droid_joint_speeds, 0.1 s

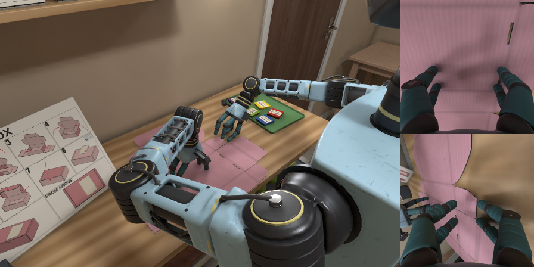R joints 57 43 -66 67 110 -69 100, 550 -175 29, 0 67 -75, 0 -75 -67, 34, tips 19 -25 131, 19 25 131, -19 25 131, -19 -26 131. L joints 70 19 -85 81 71 -85 -28, 491 44 15, 0 0 -100, 0 100 0, 103, tips 19 60 131, 19 -59 131, -19 -59 132, -19 60 131. Torso joints 754. Base. Camera 7 426 659, 59 -52 -61, -66 -75 1

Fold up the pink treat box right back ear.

[-0.01, -0.02, -0.01, 0.07, -0.03, 0.05, 0.07, 0.69, 0.000, 0.000, 0.000, 0.000, 0.000, 0.000, 0.000, 0.000, 0.000, 0.000, 0.000, 0.000, 0.00, 0.00, 0.00, 0.00, 0.00, 0.00, 0.00, 0.07, 0.000, 0.000, 0.000, 0.000, 0.000, 0.000, 0.000, 0.000, 0.000, 0.000, 0.000, 0.000, 0.000, 0.000, 0.000, 0.00]
